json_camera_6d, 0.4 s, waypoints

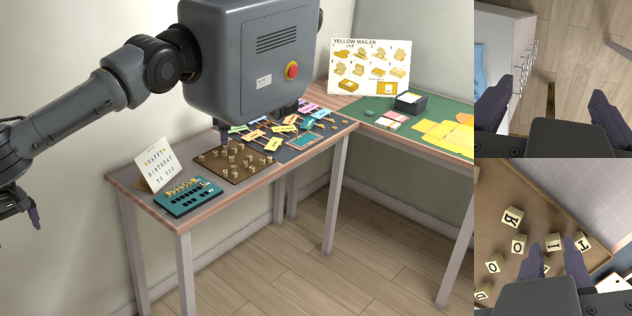R -54 -75 1867, 0 85 53, -11 -53 84, 27. L -586 199 1178, 0 85 53, 71 -37 60, 94. Base. Camera 977, 0 -85 -53
{"right": {"position": [-0.054, -0.075, 1.867], "rotation": [-0.994, 0.055, -0.090, -0.105, -0.525, 0.844], "gripper": 0.027}, "left": {"position": [-0.586, 0.199, 1.178], "rotation": [-0.707, -0.374, 0.601, 0.708, -0.373, 0.600], "gripper": 0.094}, "base": [0.000, 0.000, 0.000]}

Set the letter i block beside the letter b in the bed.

{"right": {"position": [-0.054, -0.056, 1.878], "rotation": [-0.993, 0.060, -0.097, -0.114, -0.525, 0.844], "gripper": 0.027}, "left": {"position": [-0.586, 0.199, 1.178], "rotation": [-0.707, -0.374, 0.601, 0.708, -0.373, 0.600], "gripper": 0.094}, "base": [0.000, 0.000, 0.000]}
